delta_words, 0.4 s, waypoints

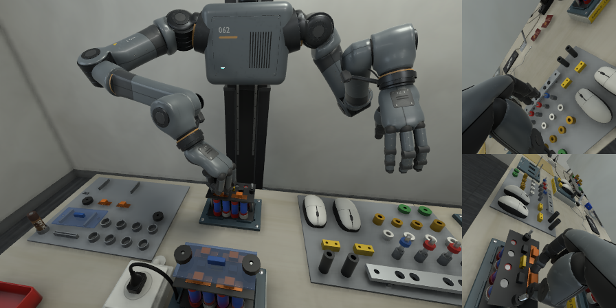R -33 349 399, 0 100 1, 87 0 -49, 6, tips 16 30 124, 25 60 125, 6 45 66, -13 42 59. L 355 244 410, 28 96 10, 21 -16 96, 96, tips 17 13 122, 29 -106 123, 6 -107 125, -18 -107 121. Base. Camera 1190, -1 52 85, 100 2 0

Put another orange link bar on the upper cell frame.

R up 2 tipaway 0 open 2t500499500i500502500m500499501r500499501 L right 0 B500500501
